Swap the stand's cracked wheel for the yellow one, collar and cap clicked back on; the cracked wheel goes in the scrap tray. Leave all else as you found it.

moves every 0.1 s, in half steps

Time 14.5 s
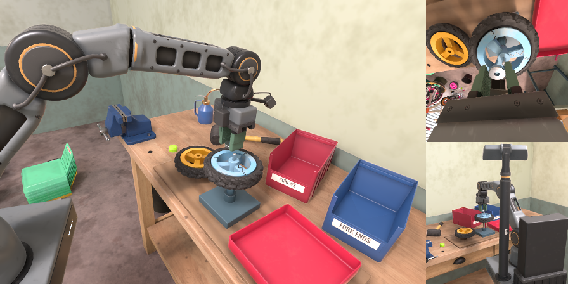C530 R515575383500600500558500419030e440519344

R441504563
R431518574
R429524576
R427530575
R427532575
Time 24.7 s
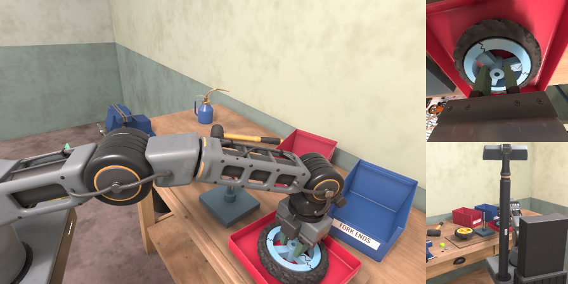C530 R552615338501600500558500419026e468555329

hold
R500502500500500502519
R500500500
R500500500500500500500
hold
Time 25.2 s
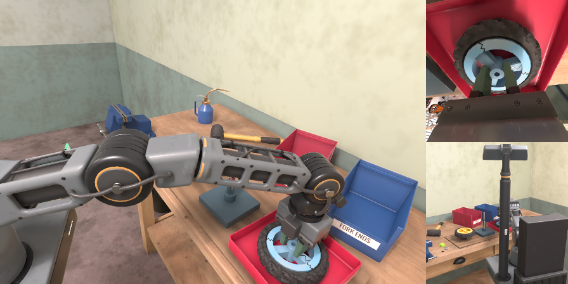C530 R552615338500600500558500419028e468555329

hold
hold
hold
hold
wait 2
R500488500
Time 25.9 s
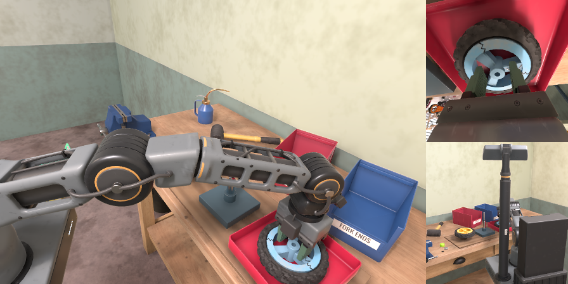C530 R552615338500600500558500419045e468555329

R500472500
R497450504
R493432507
R485418518
R477408529
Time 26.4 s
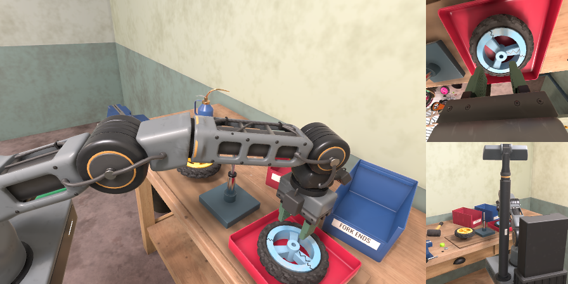C530 R550598341500600500558500419045e466550329

R467410543
R461420554
R453432563
R446442570
R441454576
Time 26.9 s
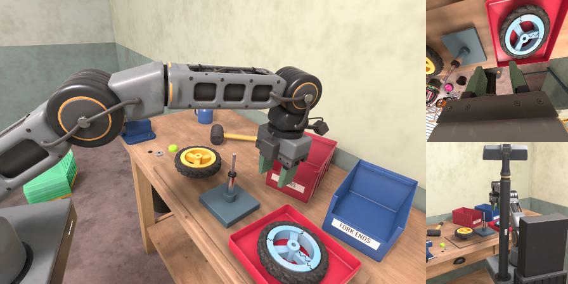C530 R537578357500600500558500419045e456533336

R441464580
R440476582
R438484583
R438490583
R438498585
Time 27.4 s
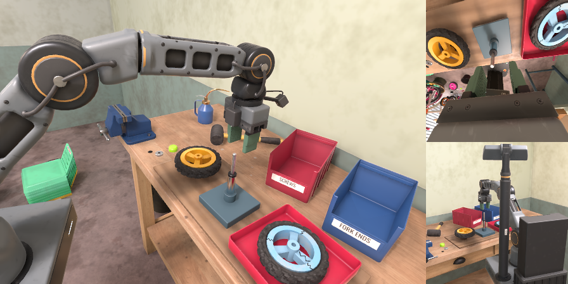C530 R521573380500600500558500419045e445522343

R438508585
R438514585
R438522583
R441532580
R443544576
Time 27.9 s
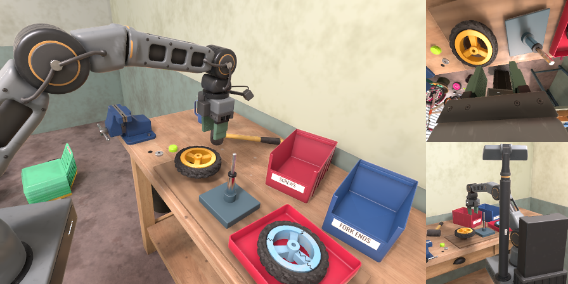C530 R504579402500600500558500419045e436520351

R446554572
R454568561
R464578549
R477576533
R489566517
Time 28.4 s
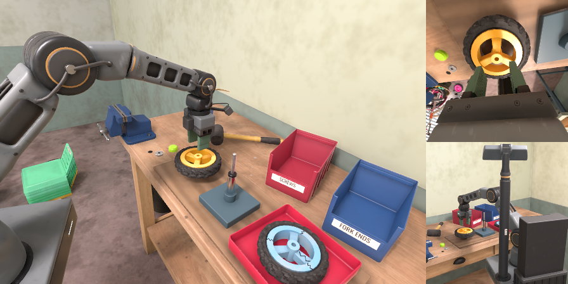C530 R494598416500600500558500419045e435523360

R497546506
R500526502
R500508500
hold
hold
hold
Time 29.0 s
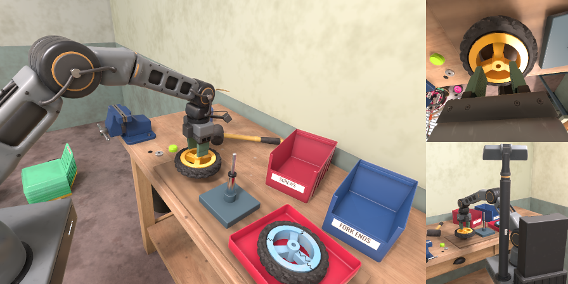C530 R494603416500600500558500419045e436525361

R502506498
R505514497
R505522497
R500524498500500500460
R500518500500500500460
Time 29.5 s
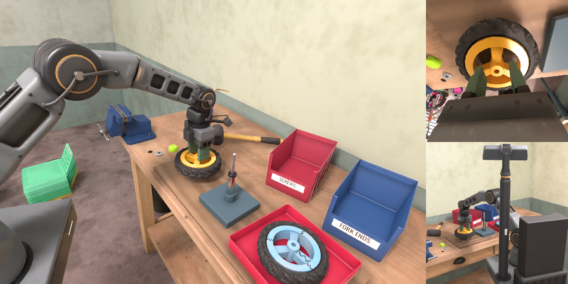C530 R494607416500600500558500419045e437526361

R500508500500500500460
R500502500500500500460
R500500500500500500466
hold
hold
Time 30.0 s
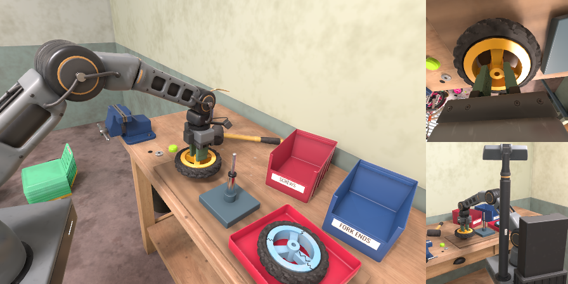C530 R494609416500600500558500419026e437527362

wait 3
R500488500
R500472500
R500448500
R500428498
R503408492
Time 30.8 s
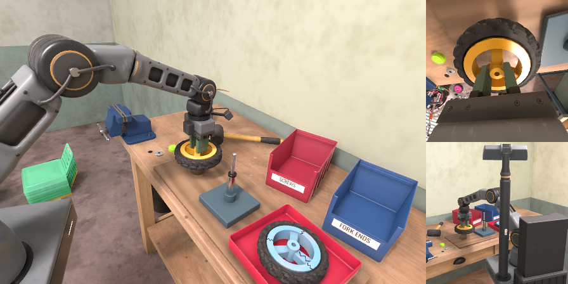C530 R494598416500600500558500419026e435524360

R508396485
R519396473
R527404458
R537416443
R545430432
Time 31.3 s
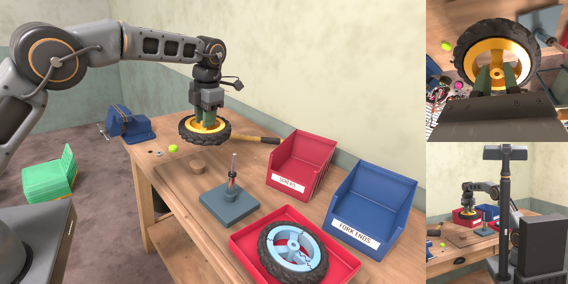C530 R500572407500600500558500419026e434519353

R551446423
R556460416
R556476414
R554490417
R540506438
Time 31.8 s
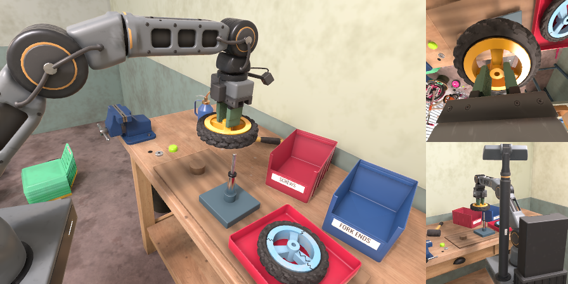C530 R514562387500600500558500419026e440519345

R529516460
R513524482
R503530494
R500524500
R500516500
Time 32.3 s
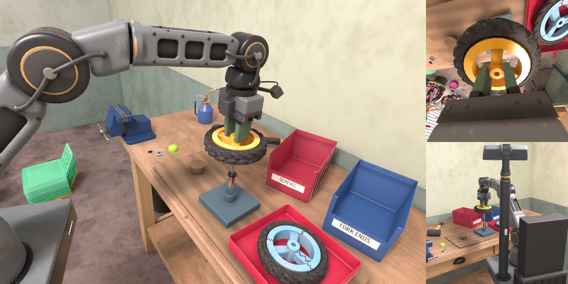C530 R519569379500600500558500419026e442520343

R500508500
hold
hold
R500504500
R500508500
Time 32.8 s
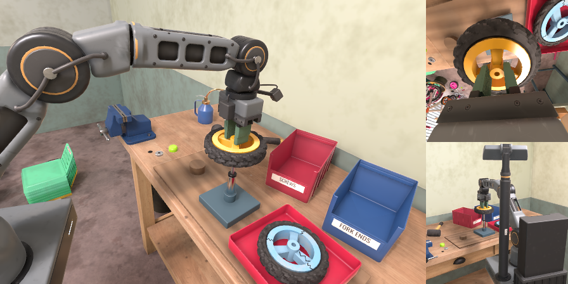C530 R519570379500600500558500419026e442520343

R500510500
R500510500
hold
hold
R500500500
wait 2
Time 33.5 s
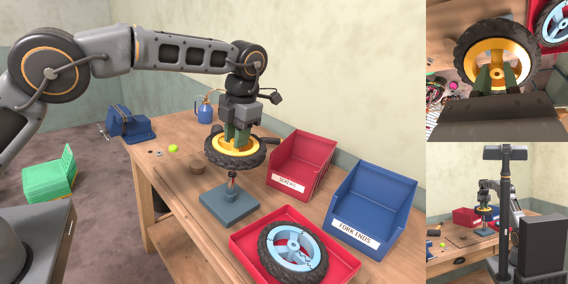C530 R519572379500600500558500419026e442520343

R500508500
R500522500
R500540500
R500554500
R500550500
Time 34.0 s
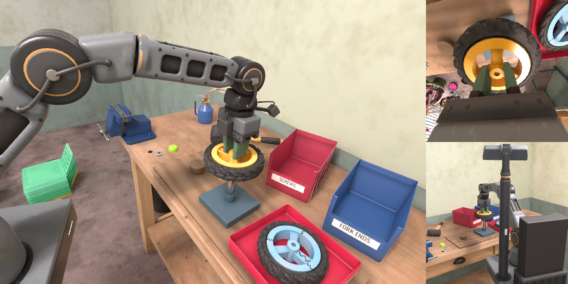C530 R519582379500600500558500419026e442520343

R500540500
R500524500
R500512500
R500504500
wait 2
R500502500500500500519
hold
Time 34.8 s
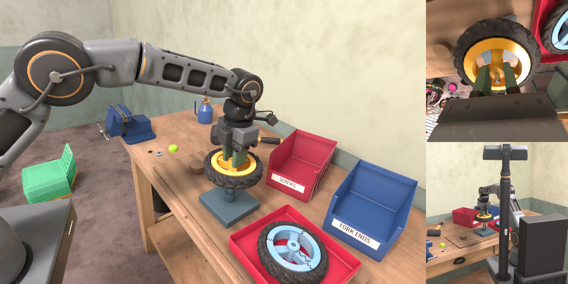C530 R519587379500600500558500419026e443521344

hold
hold
hold
hold
hold
hold
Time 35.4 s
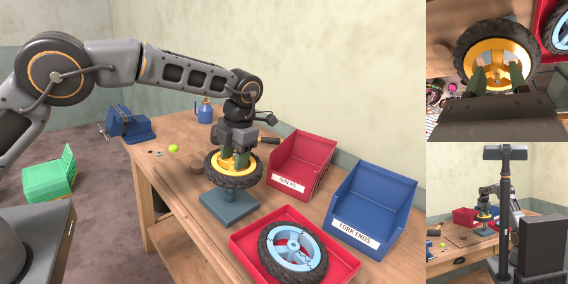C530 R519587379500600500558500419045e443521344

R500488500
R500474500
R500460500
R498454502
R488460510
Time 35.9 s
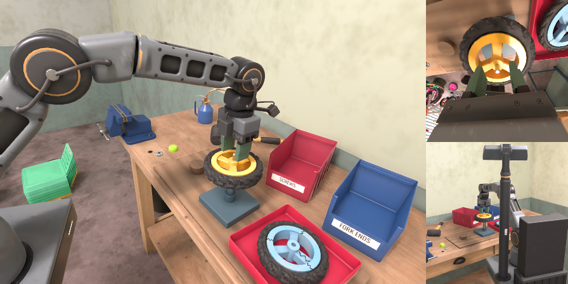C530 R519579379500600500558500419045e442520343

R476470524
R456486546
R441502563500500500504
R431514574
R427524577
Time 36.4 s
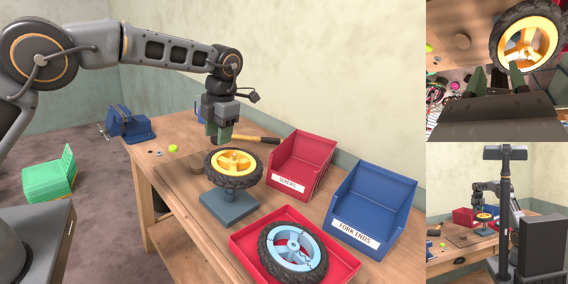C530 R506577393500600500558500419046e435516347

R427530575
R429534576
R431538576
R431542574
R429546574
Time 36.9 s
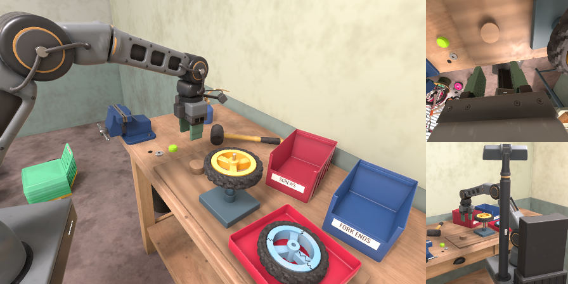C530 R488585411501600500558500419049e428516355

R432546572
R434548570
R434552570
R436554569
R439558567
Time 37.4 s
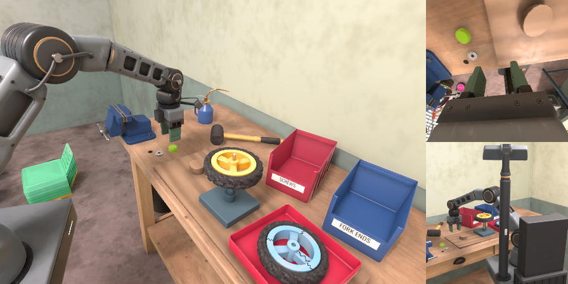C530 R468600433501600500558500419049e424521366

R441566563
R446572558
R461570542
R476564526
R490542511
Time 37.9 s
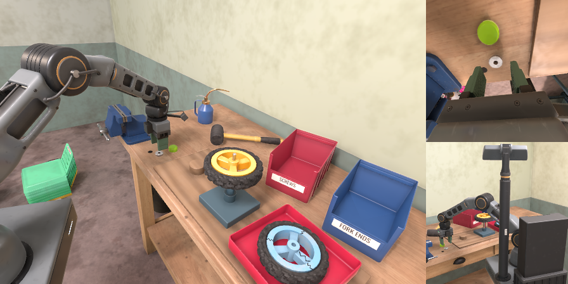C530 R456619446501600500558500419049e421532378

R496522501
R500508500
hold
hold
hold
hold
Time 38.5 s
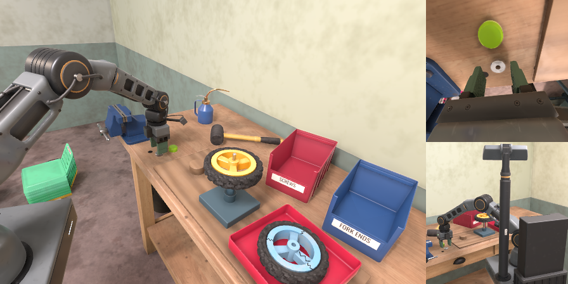C530 R455622447500600500558500419049e422533379

R500500498
R500504498
R500510498
R500516498
R500522498
R500520498500500500460
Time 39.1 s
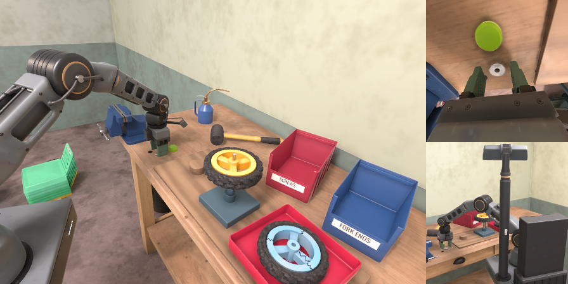C530 R455625446500600500558500419049e422534379

R500512500500500500460
R500504500500500500460
R500502500
hold
R500500500500500500461
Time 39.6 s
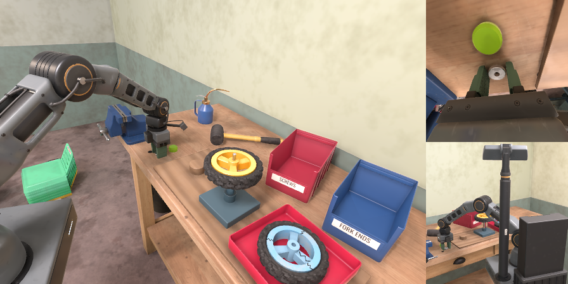C530 R455627446500600500558500419031e422535380

hold
hold
hold
hold
R500488500
R500472498
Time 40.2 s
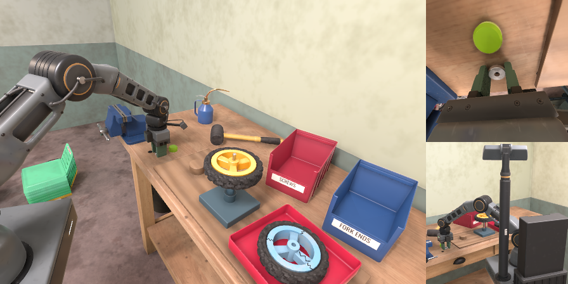C530 R455626446500600500558500419030e422535380

R508450491
R517432480
R532422465
R546420451
R556426440
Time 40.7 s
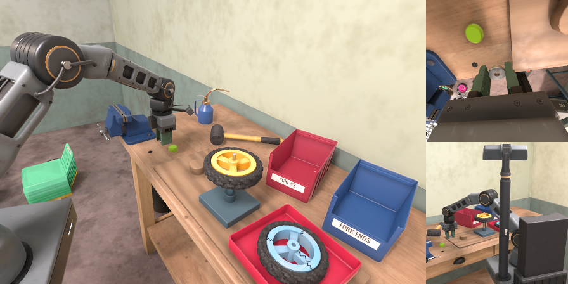C530 R464606437500600501558500419030e423525371

R561434435
R564440431
R566442430
R568446430
R568450430
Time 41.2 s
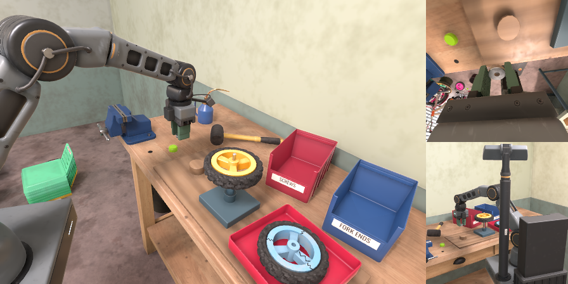C530 R481590419500600500558500419030e426517359

R570454428
R571456424
R571458424
R573460425
R573466425
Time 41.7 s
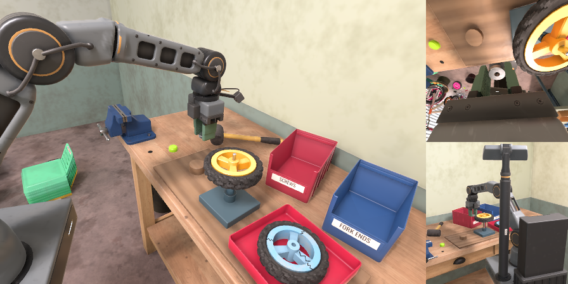C530 R501579398500600500558500419030e432516350

R573470423
R571478424
R566486430
R551500447
R534512467
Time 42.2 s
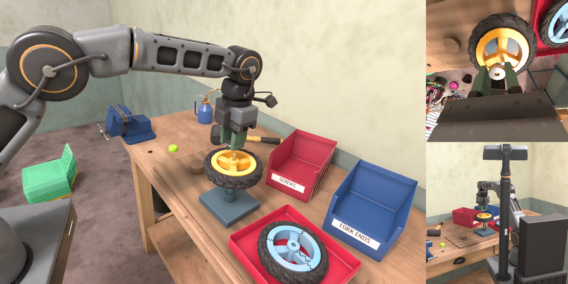C530 R518576380500600500558500419030e441519344

R515520484
R505518495
R500510500
hold
hold
hold
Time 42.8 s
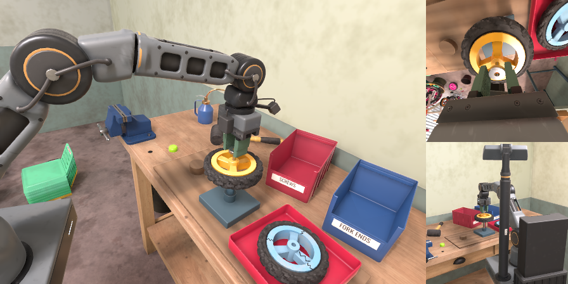C530 R519579379500600500558500419030e442520343

R500504500
R500508500
R500510498
R500512498
hold
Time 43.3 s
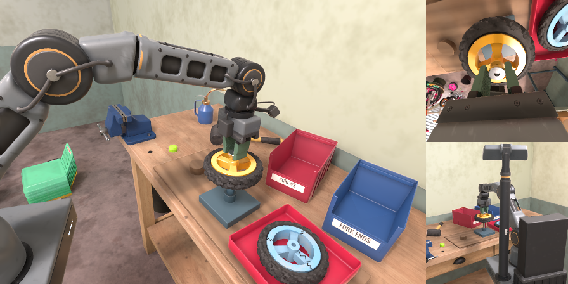C530 R519581379500600500558500419030e442521343

hold
hold
R500508500
R500518500
R500520500
R500512500
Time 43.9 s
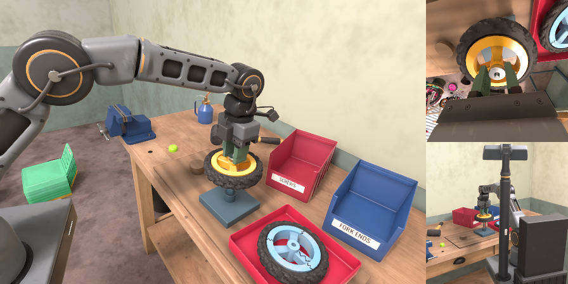C530 R519584379500600500558500419030e443521344

hold
hold
R500502500500500500519
hold
hold
hold
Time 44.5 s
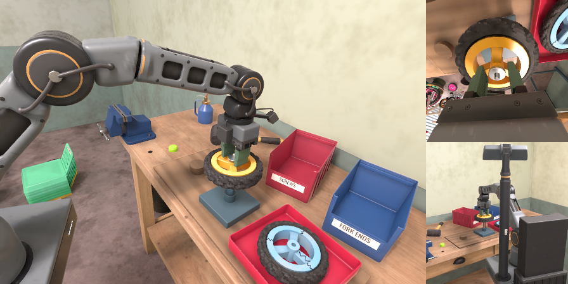C530 R519585379500600500558500419045e443521344

hold
hold
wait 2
R500488500
R500474500
R498466500
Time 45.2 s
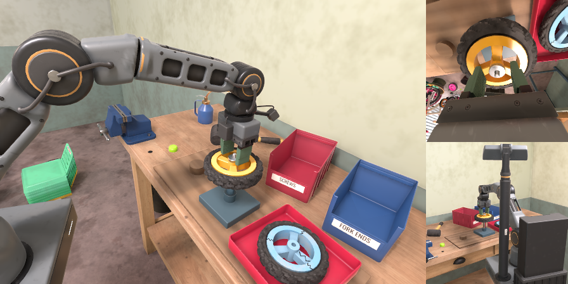C530 R519582379500600500558500419049e442521344

R498462502
R492464513
R481472527
R468488550
R452502569500500500503
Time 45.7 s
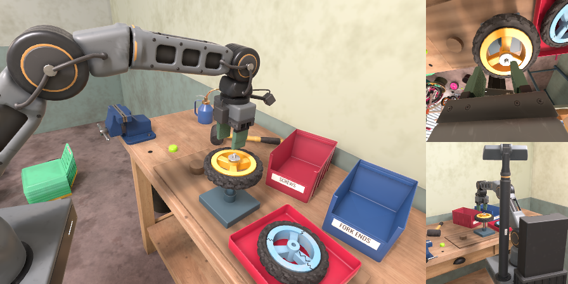C530 R515574385500600500558500419049e440519345

R444518582
R444526584
R444534584
R442536584
R442538582
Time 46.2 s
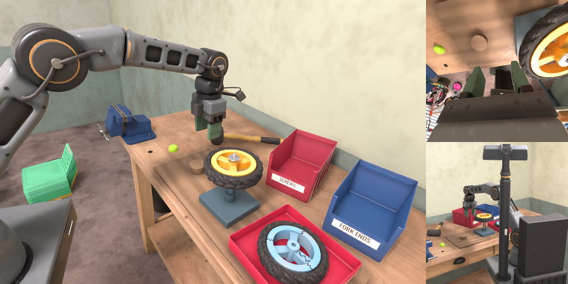C530 R499582408500600500558499419052e434520354

R444540582
R447544581
R447544581
R447546579
R447550579
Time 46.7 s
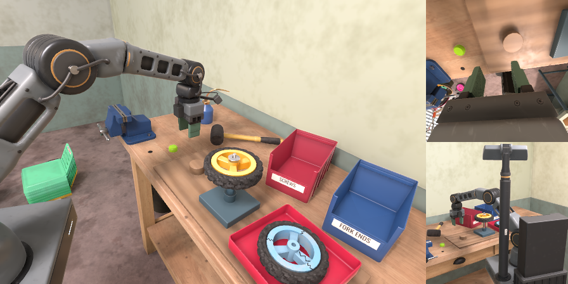C530 R484594430500600500558499419052e431526366

R449554577
R449556575
R452560573
R455562568
R465562551
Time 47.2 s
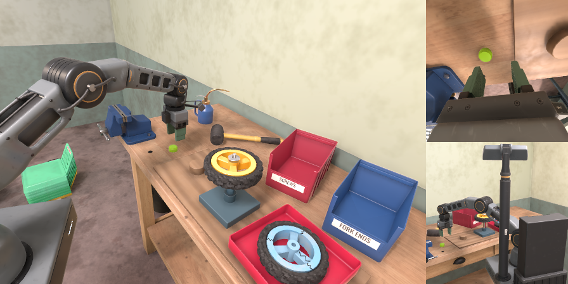C530 R471610450501600500558499419052e428539380

R476558535
R489540517
R497522506
R500508500
hold
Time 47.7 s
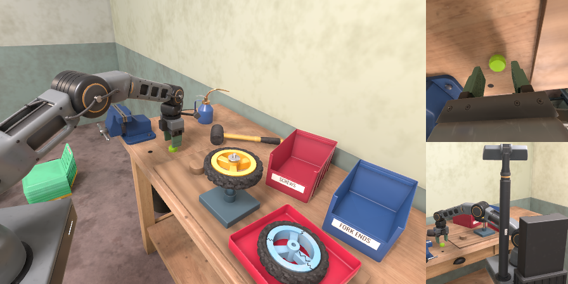C530 R467619455501600500558500419052e428546384

hold
hold
R500510498
R500522500
R500532500
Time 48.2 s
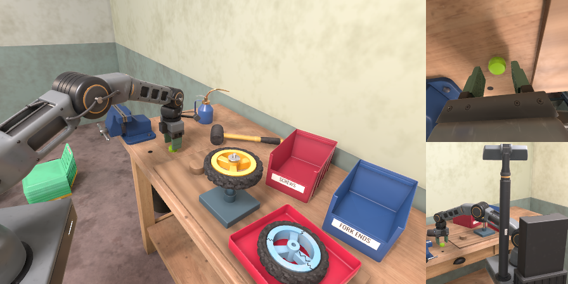C530 R467622455500600500558500419052e428547384

R500532500500500500460
R500524500500500500460
R500512500500500500460
R500506500
R500502500500500500460
